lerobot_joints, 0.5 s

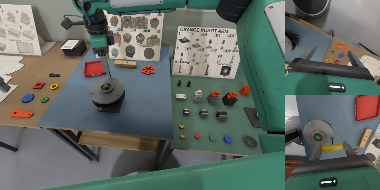R joints 116 6 -103 84 -64 83 -20, 564 76 192, 1 0 -100, 100 5 1, 71. L joints 108 77 -79 121 108 -112 47, 421 400 236, 0 0 -100, 0 100 0, 110. Torso joints 506. Base. Camera 131 -8 492, 63 -9 -77, -14 -99 0
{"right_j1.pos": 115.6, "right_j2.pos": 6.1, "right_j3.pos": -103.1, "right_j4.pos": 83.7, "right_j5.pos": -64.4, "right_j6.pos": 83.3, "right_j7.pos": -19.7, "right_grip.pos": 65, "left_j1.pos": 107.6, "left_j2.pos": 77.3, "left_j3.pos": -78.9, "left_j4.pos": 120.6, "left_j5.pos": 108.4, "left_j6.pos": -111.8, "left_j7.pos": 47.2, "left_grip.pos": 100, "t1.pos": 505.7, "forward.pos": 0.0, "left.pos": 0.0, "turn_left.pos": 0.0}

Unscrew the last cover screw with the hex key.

{"right_j1.pos": 122.6, "right_j2.pos": 4.2, "right_j3.pos": -112.2, "right_j4.pos": 84.0, "right_j5.pos": -56.1, "right_j6.pos": 76.7, "right_j7.pos": 44.1, "right_grip.pos": 56, "left_j1.pos": 107.7, "left_j2.pos": 77.3, "left_j3.pos": -78.8, "left_j4.pos": 120.5, "left_j5.pos": 108.5, "left_j6.pos": -111.9, "left_j7.pos": 47.2, "left_grip.pos": 100, "t1.pos": 505.0, "forward.pos": 0.0, "left.pos": 0.0, "turn_left.pos": 0.0}
